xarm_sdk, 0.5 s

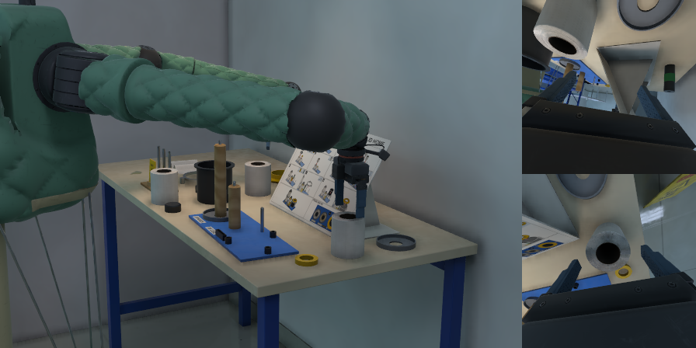R 686 -455 126, 0 0 -100, -32 -95 0, 108. L 948 89 158, -50 -53 -68, 74 -67 -1, 110. Base. Camera -720 -1828 697, 61 75 -24, 78 -63 0
right.set_servo_cartesian([686.1, -455.2, 125.7, -179.9, 0.2, -18.9])
right.set_gripper_position(834)
left.set_servo_cartesian([948.2, 88.7, 157.9, -179.5, 46.8, 48.0])
left.set_gripper_position(850)
base.move(0.0, 0.0, 0.0)

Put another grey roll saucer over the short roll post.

right.set_servo_cartesian([686.1, -454.9, 126.1, -179.9, 0.2, -18.9])
left.set_servo_cartesian([994.2, 87.8, 72.5, -180.0, 46.8, 68.5])
